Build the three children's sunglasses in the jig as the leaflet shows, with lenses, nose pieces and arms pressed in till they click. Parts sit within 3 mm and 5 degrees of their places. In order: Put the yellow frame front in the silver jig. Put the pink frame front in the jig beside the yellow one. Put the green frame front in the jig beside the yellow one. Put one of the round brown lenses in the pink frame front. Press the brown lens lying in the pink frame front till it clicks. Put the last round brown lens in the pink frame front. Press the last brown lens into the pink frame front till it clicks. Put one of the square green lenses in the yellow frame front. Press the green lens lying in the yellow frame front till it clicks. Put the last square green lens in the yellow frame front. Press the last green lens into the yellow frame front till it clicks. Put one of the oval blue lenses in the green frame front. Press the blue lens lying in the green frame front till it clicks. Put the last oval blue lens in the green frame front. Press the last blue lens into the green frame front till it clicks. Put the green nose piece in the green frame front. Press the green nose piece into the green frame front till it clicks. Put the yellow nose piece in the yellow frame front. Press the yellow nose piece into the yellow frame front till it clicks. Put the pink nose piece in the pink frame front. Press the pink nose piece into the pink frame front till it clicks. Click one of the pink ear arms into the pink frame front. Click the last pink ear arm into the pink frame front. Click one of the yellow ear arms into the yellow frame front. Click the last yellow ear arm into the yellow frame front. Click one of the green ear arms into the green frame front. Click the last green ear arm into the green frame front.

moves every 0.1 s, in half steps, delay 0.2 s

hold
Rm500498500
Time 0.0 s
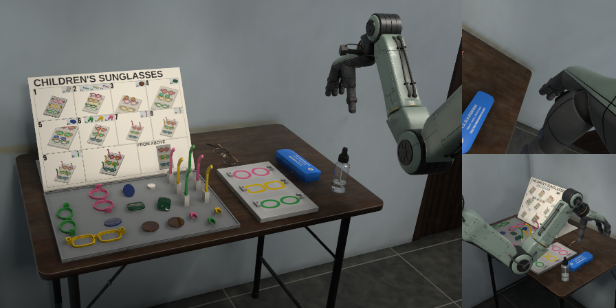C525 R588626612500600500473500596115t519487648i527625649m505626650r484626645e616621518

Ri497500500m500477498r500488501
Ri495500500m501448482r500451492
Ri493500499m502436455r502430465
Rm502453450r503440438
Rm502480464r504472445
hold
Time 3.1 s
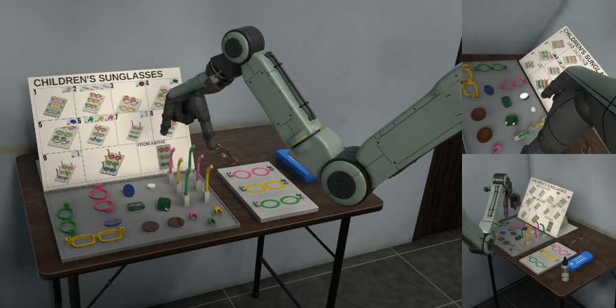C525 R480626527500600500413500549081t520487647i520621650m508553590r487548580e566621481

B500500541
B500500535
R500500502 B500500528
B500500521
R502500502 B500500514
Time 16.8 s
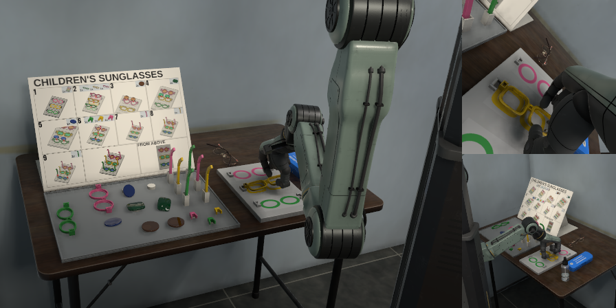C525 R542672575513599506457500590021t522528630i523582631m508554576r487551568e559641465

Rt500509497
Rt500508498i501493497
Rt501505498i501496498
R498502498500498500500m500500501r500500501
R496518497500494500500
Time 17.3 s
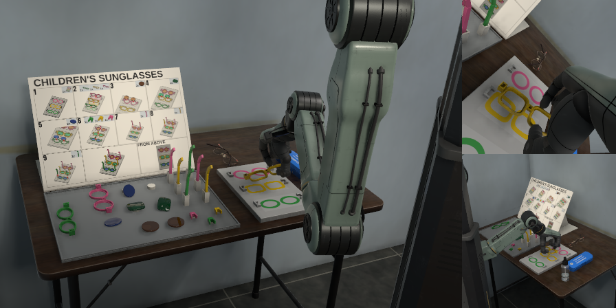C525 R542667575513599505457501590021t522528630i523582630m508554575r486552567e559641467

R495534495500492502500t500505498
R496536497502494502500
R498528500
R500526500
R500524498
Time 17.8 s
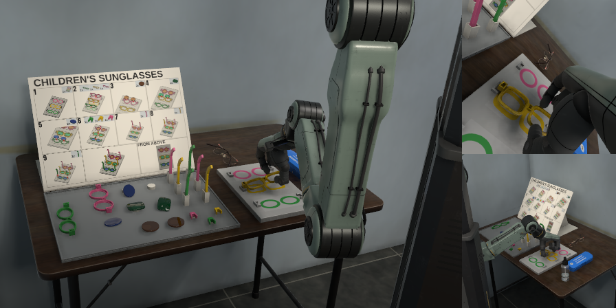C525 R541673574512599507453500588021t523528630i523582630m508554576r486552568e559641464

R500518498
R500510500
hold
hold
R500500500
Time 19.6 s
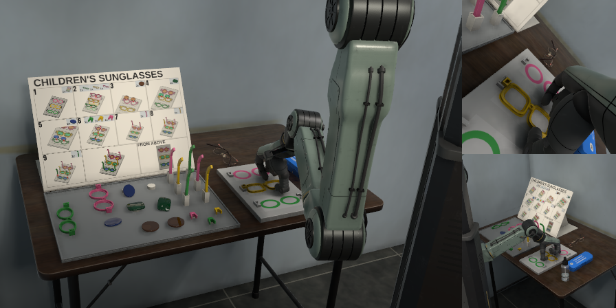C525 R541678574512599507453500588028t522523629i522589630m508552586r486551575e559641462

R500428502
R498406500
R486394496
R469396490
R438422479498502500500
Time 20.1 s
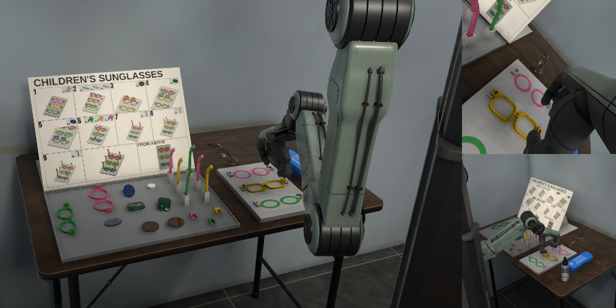C525 R540660574512599507453499588033t521520633i521592634m508552589r487549580e559641470

R411454471498506502500
R399480468498508502500
R401496468498510502500
R404506466498512502500
R405508469499512504500
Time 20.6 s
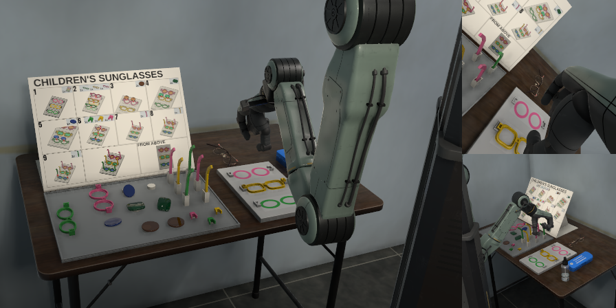C525 R522645568512599506457499590033t521520633i521592634m508552589r487549580e556641475

R405508469499514504500
R401508468497518504500
R398510466497522504500
R392510465499526506500
R388510462499528506500
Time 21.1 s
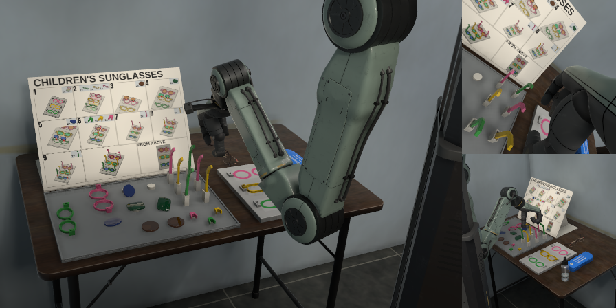C525 R496647559511599504470500596033t521520633i521592634m508552589r487549580e549640478

R388510462499532506500
R388510462499534506500
R388510464499538506500
R388510464499540508500
R398518466499540508500
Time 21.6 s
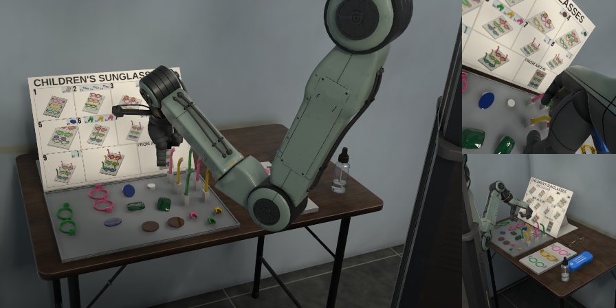C525 R465650549507600501499499600033t521520633i521592634m508552589r487549580e531636482

R408526467499538506500
R423544473501534506500
R440570480501526506500
R463578487501516504500
R484564496499508504500
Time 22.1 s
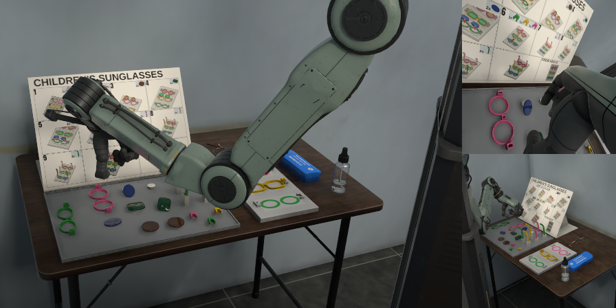C525 R436660539502600500538499592033t521520633i521592634m508552589r487549580e505625484

R496544499
R502524500
R502510500
hold
hold
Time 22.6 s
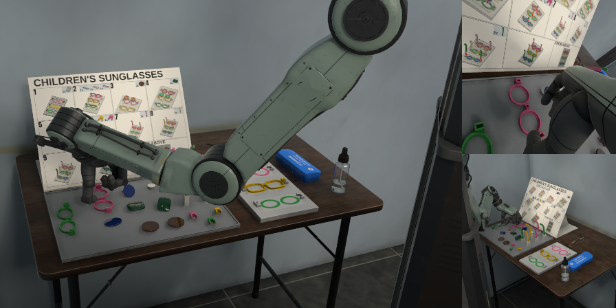C525 R432672538500600500544500590033t521520633i521592634m508552589r487549580e504624484

R499520504
R499540506
R499538504
R500526500
R502512500
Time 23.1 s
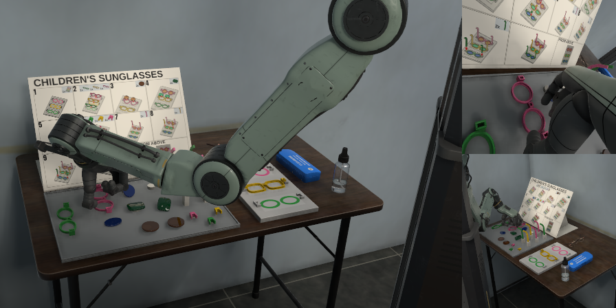C525 R432677539500600500543500590033t521520633i521592634m508552589r487549580e505624484

R500508498500498500500
hold
hold
Rt501502496i501498497
Rt501505496i501495497
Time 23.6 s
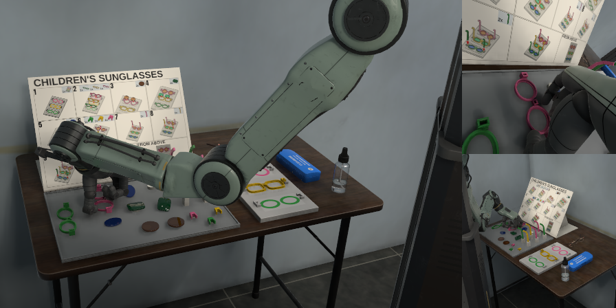C525 R432680539500600501543500590033t521521632i521592633m508552589r487549580e505624484

Rt501505497i501494498
Ri501495500
Rt500500501i501495500
Ri500498499r500500499
R500500500t500502501i500498499m500500497r500500497
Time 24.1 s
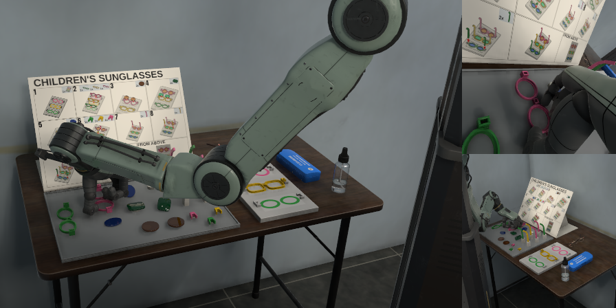C525 R432681539500600500543500590026t522524629i523587631m508552589r487549580e505625484

R500494500t500505499i500495499m500500496r500500496
R500486500t501505498
R500482500m500500497r500500497
R500482500t501505498m500500497
R500490500t500506498i501494498m500500497r500501497
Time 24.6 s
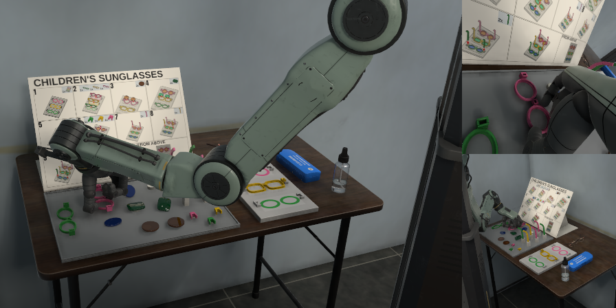C525 R432679539500600500543500590025t522525629i522586631m508552586r487549576e505625484

Ri501493497m500500497
hold
Rt500507498i501492497m500501497r500501498
R500498500
R500492500t500508498i502490497m500501497r500501497e498492500
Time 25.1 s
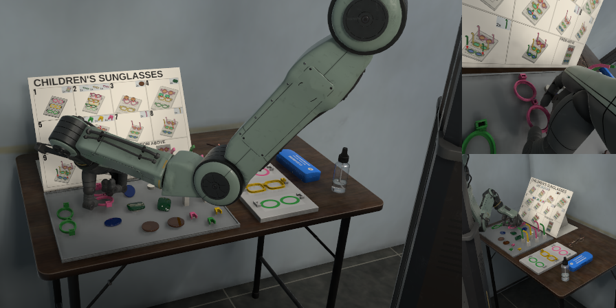C525 R432677539500600500543500590025t522525629i522586631m508552581r487550573e505625484

R500480500e500480500
R500468500t500509497m500500498r500501497e500468500
R500458500e500460500
R500450500e498456500
R500446500m500501499e498456500
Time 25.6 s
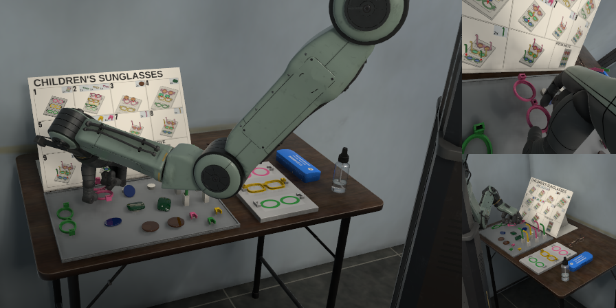C525 R432671539500600500543500590025t522525629i523586631m508553577r487551569e505621484

R500454500e500458500
R502460500e500458500
R502458500e500458500
R500458500e498458500
R500460500e498458500
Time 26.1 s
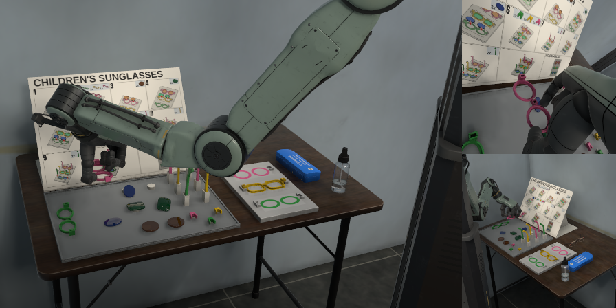C525 R432657539500600500543500590026t522525629i523586631m508554576r487552568e505606484

R500458500e498458500
R500458500e498458500
R500462500e500458500
R500460500e500458500
R500462500e500458500
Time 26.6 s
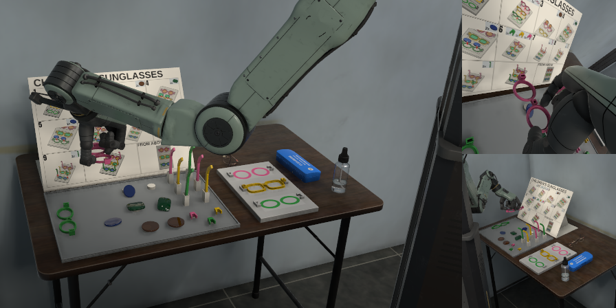C525 R432647539500600500543500590026t522525629i523586631m508554576r487552568e505597484

R500470500e500458500
R500484500e500474500
hold
hold
hold
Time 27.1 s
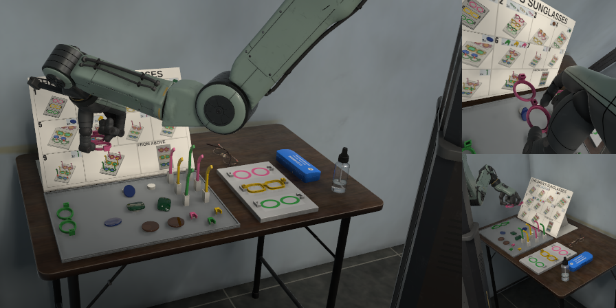C525 R432639539500600500543500590026t522525629i523586631m508554576r487552568e505587484

hold
R519500511500492500500
R541502522500480500500
R566504535500470500500
R584504546500464500500
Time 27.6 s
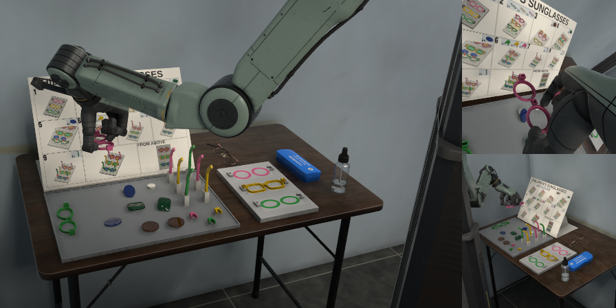C525 R436640541500600500536500593026t522525629i523586631m508554576r487552568e511590483

R597506554500458500500
R605506557502454500500
R607506557502452500500
R603506557502454500500
R596504554502458500500
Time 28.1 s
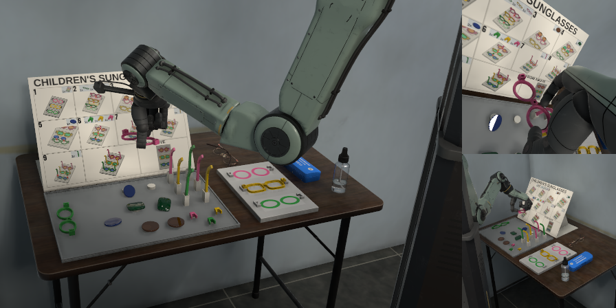C525 R460641554500600500500500600026t522525629i523586631m508554576r487552568e533600481

R590504549500460500500
R586506546500462500500
R582506546502464500500
R582504546502464500500
R582504546502464500500
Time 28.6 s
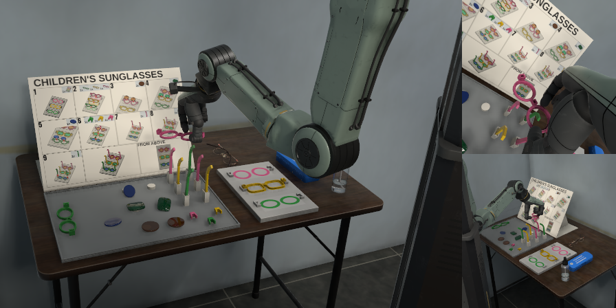C525 R486642568500600499462501592026t522525629i523586631m508554576r487552568e552603476

R581504544502464498500
R581504544500464498500
R584506548500464498500
R590508551500462498500
R590516551500460498500
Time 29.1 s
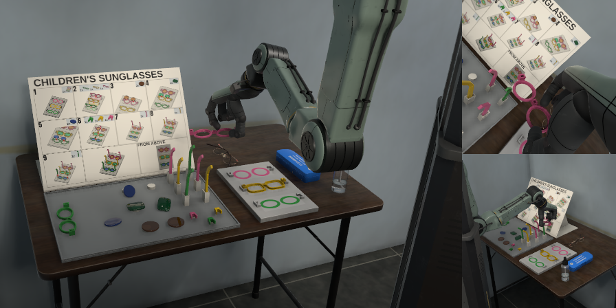C525 R508643580500600500432500573026t522525629i523586631m508554576r487552568e555603479

R588536549500460498500
R579560543500464498500
R552584530500476498500
R524594513500488500500
R508580503
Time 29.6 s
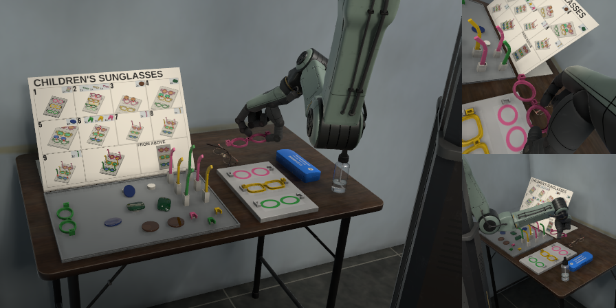C525 R531654593500600500411500545026t522525629i523586631m508554576r487552568e559599496

R500554500
R498530498
R500512498
hold
hold
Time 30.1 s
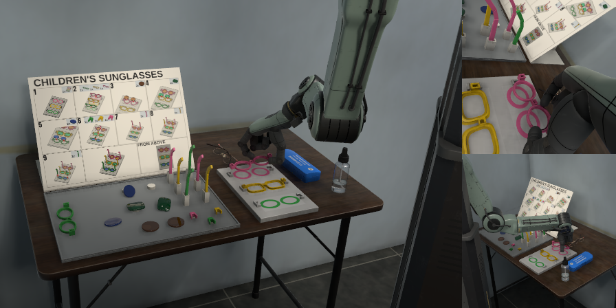C525 R533670594500600500409500542026t522525629i523586631m508554576r487552568e560598502

hold
R498510498500502498500
R499518496500504498500
R500522498500504500500
R500522500500502500500
R500520500t502509497i501490496m500500499
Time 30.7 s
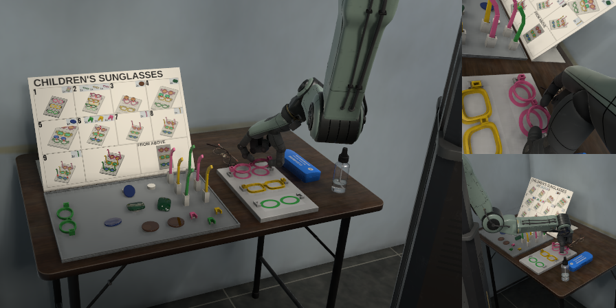C525 R533673594501600500410500544026t522525629i523586631m508554576r487552568e560598501

R500518500
R500514500
R500508500
R500504500
hold
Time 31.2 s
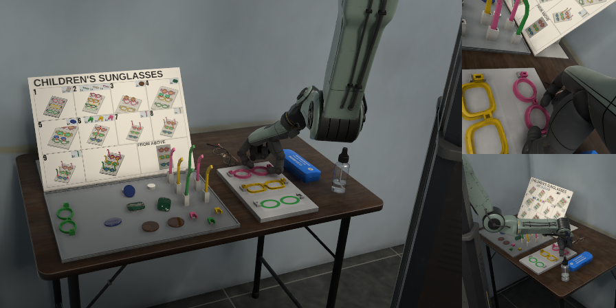C525 R533678594501600500410500545026t523525629i523586631m508554576r487552568e560598502

hold
Rt500505499i500495499
R498500500t500501500i500500501
Rt500499500i500501500
hold
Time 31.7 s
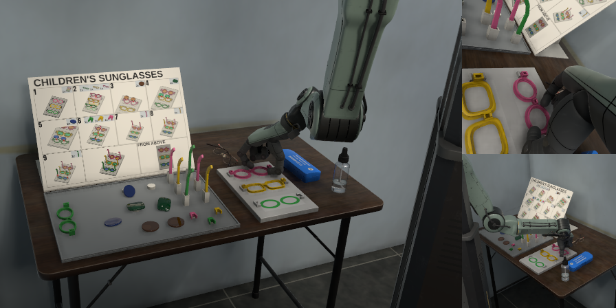C525 R533678594500600500410500544026t523525630i523586630m508554575r487552568e560598502

Rt500498500i500502500m500500501r500500501
Rt500497500i500503500m500499503r500499502
Rt499496503i499505504m500498508r500498506
Rt498497503m500498509r500497508
R500496500t499502498i500497499m500499511r500498509
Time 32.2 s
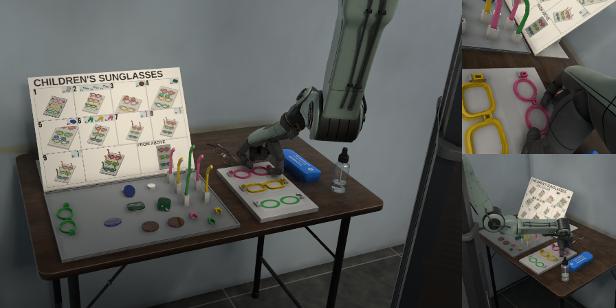C525 R533678594501600500411500545031t523521630i522589631m508553579r487550570e560598502

R500480498t500507497i501493498r500499506
R498456500t500510497i501490498
R498424500t500511499i500494499
R494402497i500494500
R472398484498504500500t500505500i500495500
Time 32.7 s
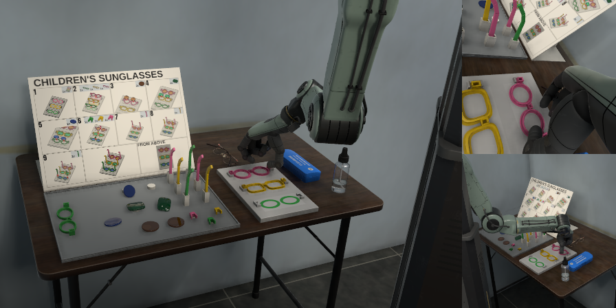C525 R533671594501600500411500545020t522528629i523582631m508552590r487548579e560598500

R444408466498510500500t500496500i500499500
R416440448498514500500t501499499i501496498m500500498r500500499
R398472435498518500500t500499500i500499500m500501500r500500501
R390492432500520500500t500504500i500499500
R390498432500520502500t500501500m500500501r500500501
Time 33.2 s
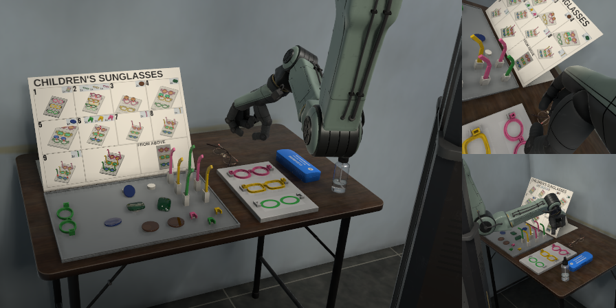C525 R519649585501600500415501552013t522532628i524577630m508552589r487548579e557601491

R392502433500518502500t501504499i501496499m500500498r500500498
R394502433500518502500t500501500i500499500m500499500r500500499
R398502435500518502500i500499500
R400502438500518502500t499501500i499502500m500500501r500500501
R402502438500518502500t500501500
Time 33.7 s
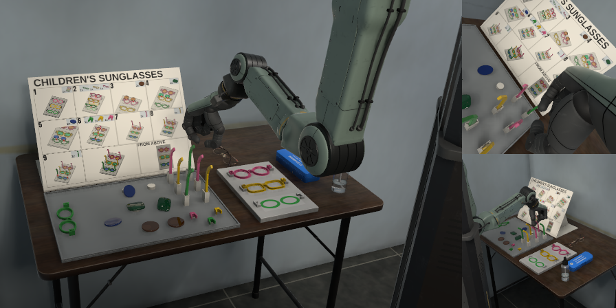C525 R486648565502600500427501569009t523535629i524575630m508552589r487548579e554603475

R402502438500516502500i500501500
R400502438500516502500
R398502437500518502500
R394502435500520502500
R392502433500520502500
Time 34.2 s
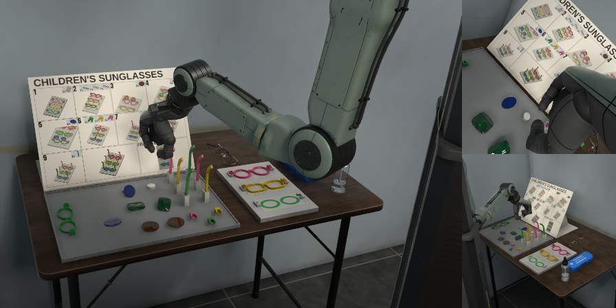C525 R458649548501600500440501580009t522536628i524576630m508552589r487548580e547603475

R390502432500518502500
R390502432500518502500
R396508435500518500500
R405524440498518500500
R418540448498514502500
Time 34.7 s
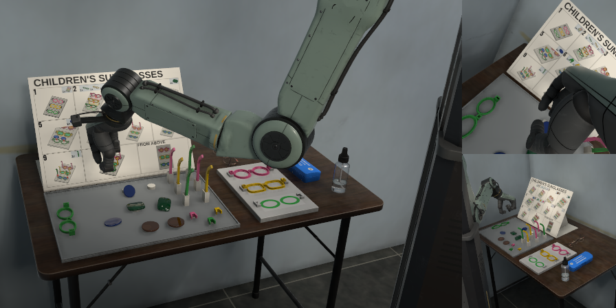C525 R428650530501600500456500590009t522536628i524576630m508552589r487548580e527598477

R444564464500510502500
R469582479
R485578490500502502500
R496562497
R502540502
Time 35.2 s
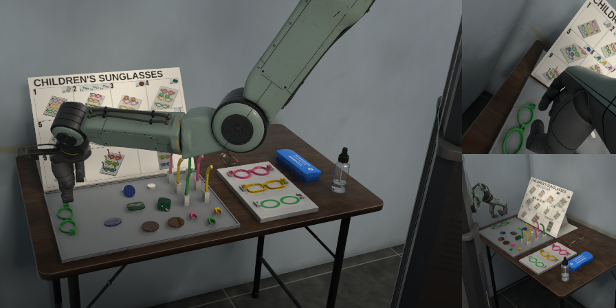C525 R415666521502600500464501593009t522536628i524576630m508552589r487548580e512592477

R504520503
hold
R502502500
hold
hold
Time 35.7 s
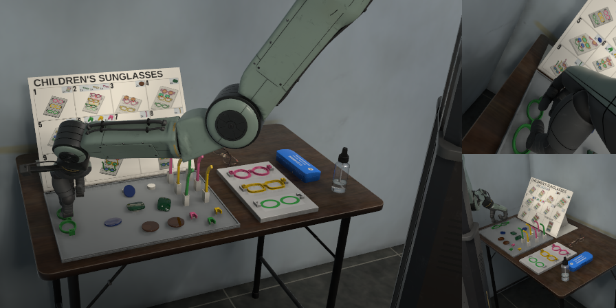C525 R414673521501600500464500593009t522536628i524576630m508552589r487548580e510591477

R500518500
R502536500
R502534500
R500522500
hold
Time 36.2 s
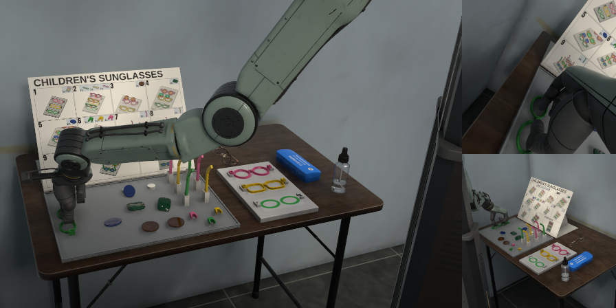C525 R415678521501600500464500593009t522536628i524576630m508552589r487548580e508590478

R500502500500496502500
R503500506500476500500
R508500513500456500500
R510500516500450500500
R510500514500452502500
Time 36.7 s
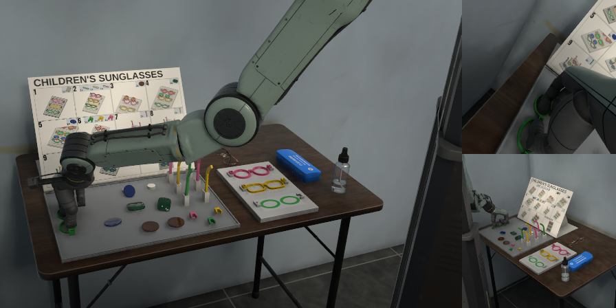C525 R415680522501600500452501588009t522536628i524576630m508552589r487548580e509590478

R508500513500454502500
R509500511500458502500
R509500511498460500500
R507500511498460500500
R507500511500462502500
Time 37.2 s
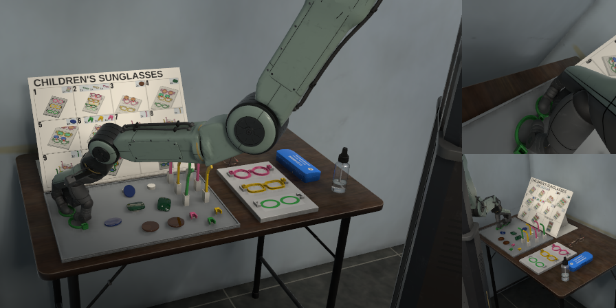C525 R417680525501600500419500559009t522536628i524576630m508552589r487548580e520595481

R507500511500462502500
R507500511498460500500
R507500511498460500500
R507500511500458500500
R509500511500456500500
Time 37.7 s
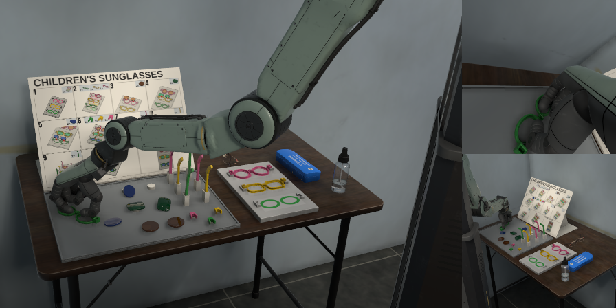C525 R419680528500600500403500525009t522536628i524576630m508552589r487548580e521594486

R508500513500454500500
R508500513498452500500
R509500511498454500500
R505498509500470500500
R501496504
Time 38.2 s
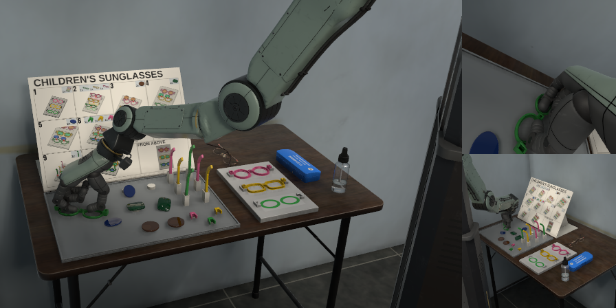C525 R421680531500600500402500482009t522536628i524576630m508552589r487548580e516590496

R500488498
R500480498
R500486500
hold
R500500500
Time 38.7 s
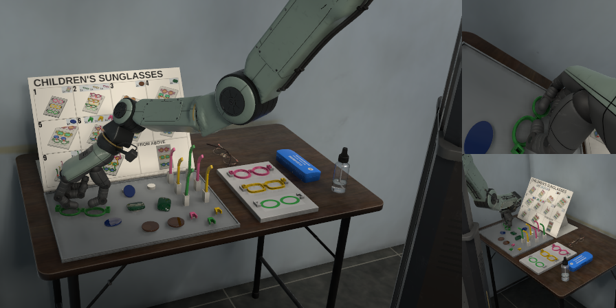C525 R422677532500600500404500474009t522536628i524576630m508552589r487548580e515588499

hold
Rt500498500i500502500
R502488500500508500500t500494500i499506500
R504478501500520500500t500491500i499509500
R504482499500534500500t499490500i498510500
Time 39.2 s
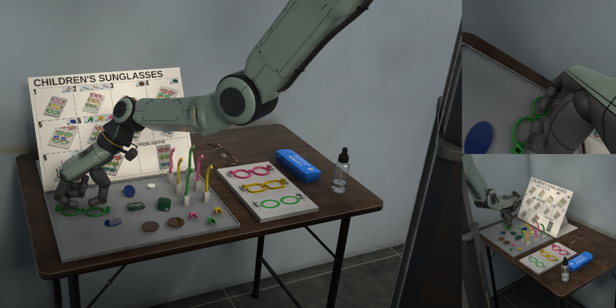C525 R422677532500600500403500475010t522535628i524577630m508552589r487548580e515588498

R506490497500546500500t499493501i499507500
R508496499500550500500t500496500
R506498499500550500500
R506500499500548500500
R506500499500546498500
